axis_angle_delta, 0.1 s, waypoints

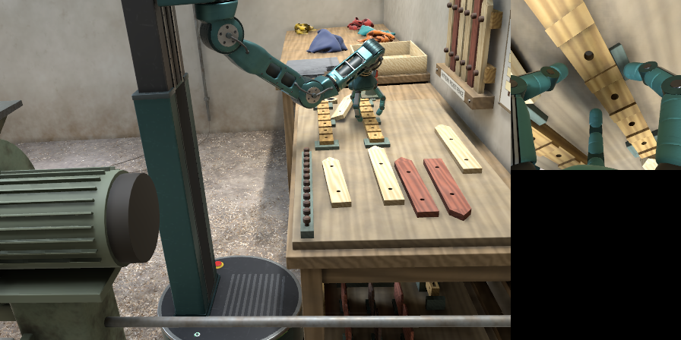R 511 309 823, 9 0 -100, 51 -86 4, 74, tips 0 -45 152, 39 23 153, -39 23 152. Base. Camera 347 -1400 1401, -13 90 -42, 99 11 -9

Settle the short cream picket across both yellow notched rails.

position: 0.0 0.0 1.3; rotation: 0.15 0.99 0.07 0.1; gripper: 7.5; thumb: 0.0 0.0 0.0; index: 0.0 0.0 0.0; middle: 0.0 0.0 0.0
base: 0.0 0.0 0.0
